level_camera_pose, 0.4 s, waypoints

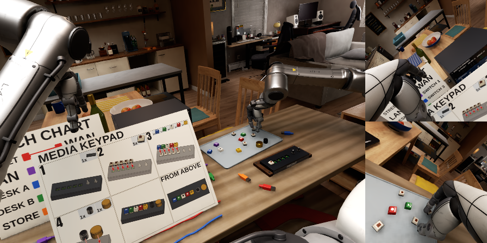R 258 467 832, 0 100 0, -23 0 97, 15, tips 15 29 134, 16 73 135, 7 47 80, -11 44 71. L -277 183 475, 0 100 0, 35 0 -94, 104, tips 9 10 133, 25 -112 135, 7 -113 135, -11 -113 131. Base. Camera 516, -5 43 90, 99 13 0
R564617458500600500477500597015t500500500i500500500m500500500r500500500 L431546369500600500535500406104t500500500i500500500m500500500r500500500 B500500500

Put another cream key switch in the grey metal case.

R563622458500600500477500597012t501503500i500497500r500500499
